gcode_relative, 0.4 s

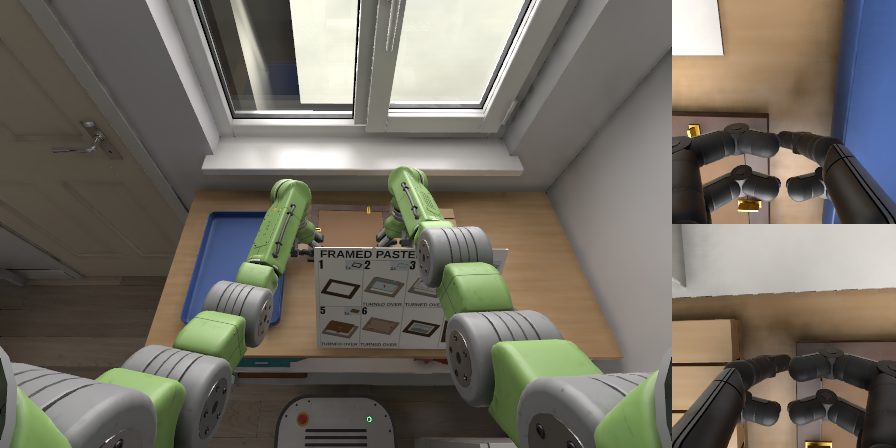R 547 -186 28, -27 -3 -96, 2 100 -4, 0, tips 1 0 147, 18 11 108, -18 11 108, -18 -12 108. L 554 102 27, -5 -1 -100, 3 100 -2, 0, tips 0 1 147, 18 -11 108, -18 -11 108, -18 11 108. Base. Head 0 56. Camera 106 0 853, 55 0 -83, 0 -100 0

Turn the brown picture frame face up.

T1 G91 G1 X-1.0 Y0.5 Z-13.3 A0.3 B0.3 C0.2 S0.0
T2 G91 G1 X-0.9 Y-0.9 Z-12.4 A0.3 B-0.2 C0.0 S0.0
